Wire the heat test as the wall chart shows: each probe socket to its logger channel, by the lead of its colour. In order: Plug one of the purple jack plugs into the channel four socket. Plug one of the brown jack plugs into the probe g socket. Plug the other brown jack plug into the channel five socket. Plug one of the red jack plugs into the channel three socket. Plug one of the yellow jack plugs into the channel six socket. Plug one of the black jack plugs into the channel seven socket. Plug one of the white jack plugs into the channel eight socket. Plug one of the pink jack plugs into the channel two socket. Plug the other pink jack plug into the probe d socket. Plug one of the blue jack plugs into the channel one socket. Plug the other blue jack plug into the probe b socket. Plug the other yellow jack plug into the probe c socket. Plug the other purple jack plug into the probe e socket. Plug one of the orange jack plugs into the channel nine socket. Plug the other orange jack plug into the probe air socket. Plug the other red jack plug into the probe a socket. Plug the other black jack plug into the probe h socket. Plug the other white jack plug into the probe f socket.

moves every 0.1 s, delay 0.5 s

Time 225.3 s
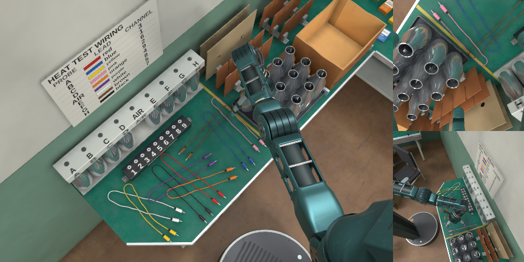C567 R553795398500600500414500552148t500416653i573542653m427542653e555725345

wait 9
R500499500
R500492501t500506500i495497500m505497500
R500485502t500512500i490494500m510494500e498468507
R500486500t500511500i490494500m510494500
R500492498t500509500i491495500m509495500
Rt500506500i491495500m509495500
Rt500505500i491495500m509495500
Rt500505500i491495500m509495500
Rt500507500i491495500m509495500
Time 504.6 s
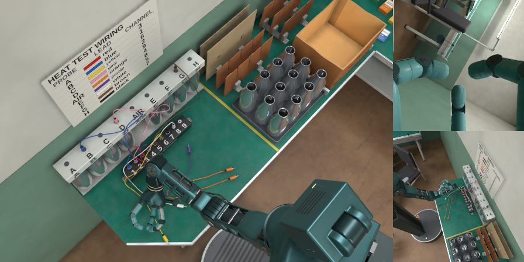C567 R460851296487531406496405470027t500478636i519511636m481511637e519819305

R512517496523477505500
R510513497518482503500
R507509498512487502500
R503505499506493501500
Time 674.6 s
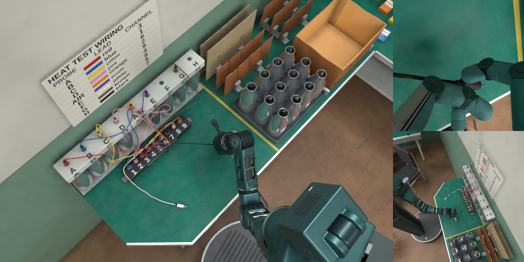C567 R537861383519594527598482492021t500529604i511507634m488507635e552833307

R519500507501499499500
R511500504
R504500501
hold
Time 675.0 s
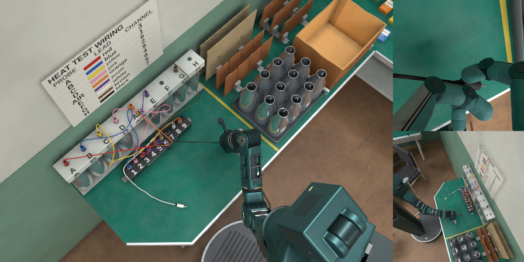C567 R546861386519593530598482493020t500529604i511507634m488507635e555833309

hold
R508500500501500500500
R516501500502501500500
R521501499
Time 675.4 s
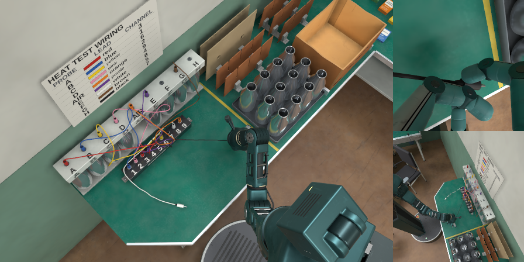C567 R551861388520593531598481494020t500529604i511507634m488507635e557832310

R521500499502501499500
R519500500
R516501500501501499500
R510501500
hold
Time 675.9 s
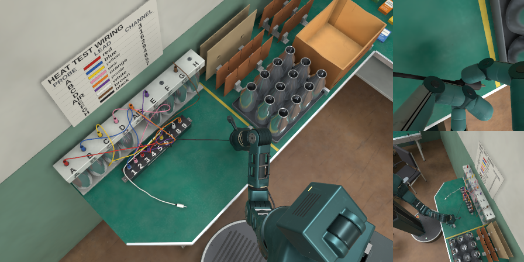C567 R555861388520592532598481493020t500528604i511507634m488507635e559833309

hold
hold
hold
hold
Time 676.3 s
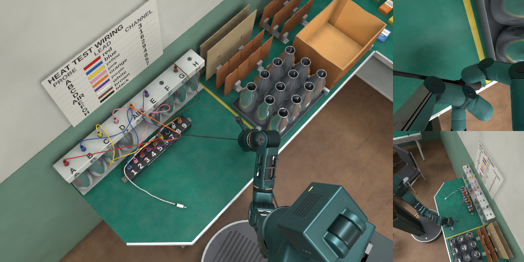C567 R562862388522592534598480491020t500529604i511507634m488507635e561833308

hold
hold
hold
hold
hold
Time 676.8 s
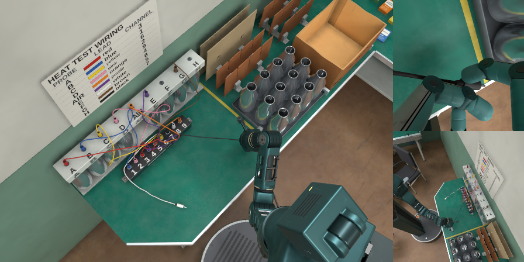C567 R563862388522592534598480491020t500529604i511507634m488507635e561833308

hold
hold
hold
hold
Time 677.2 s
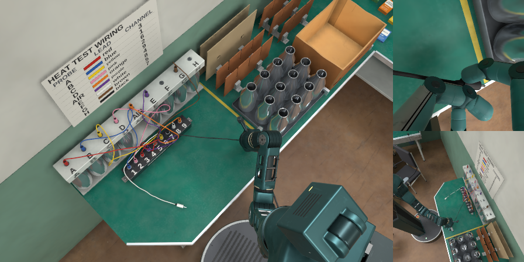C567 R563862388522592534598480491020t500529604i511507634m488507635e561833308

hold
hold
hold
R492492501501501503500
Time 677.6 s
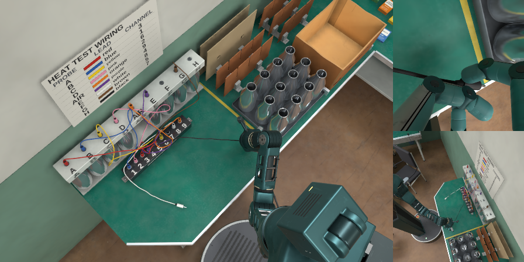C567 R563862388522592534598480491021t500529604i511507634m488507635e561833308

R485484503503502506500
R480479509504503510500
R478477514505504515500
R477477517506504517500
